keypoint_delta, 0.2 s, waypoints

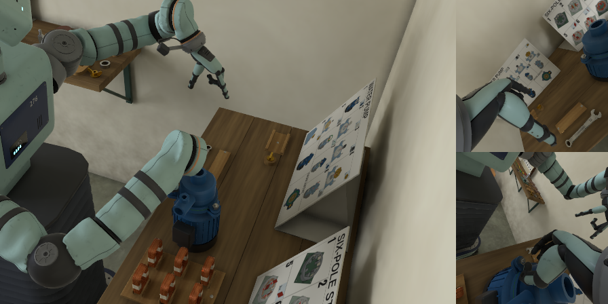R -68 755 728, 1 100 0, -18 0 98, 11, tips 14 23 90, 14 56 91, 5 37 62. L 2 670 977, 0 100 0, -93 0 36, 60, tips 13 11 103, 12 -89 104, 5 -36 62. Base. Camera 938, 5 67 74, 100 -8 0

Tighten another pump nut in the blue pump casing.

R499500500503501497498501505t500500500i500500500m500500500 L500500500504500498496500502t499500500i500500500m500499500
